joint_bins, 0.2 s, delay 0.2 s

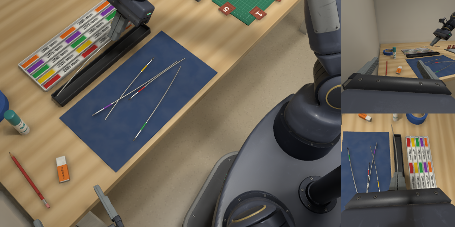R joints -16 36 -9 80 18 50 95, 584 -60 907, 23 49 -84, 97 -19 15, 1. L joints 56 9 -2 132 90 74 18, 398 336 941, 90 -43 -7, -43 -90 -7, 110. Torso joints 390. Camera 178 339 1612, 22 -37 -90, -85 -52 0

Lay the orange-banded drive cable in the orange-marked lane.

139 151 129 88 130 140 122 0 128 128 128 128 128 128 128 255 128
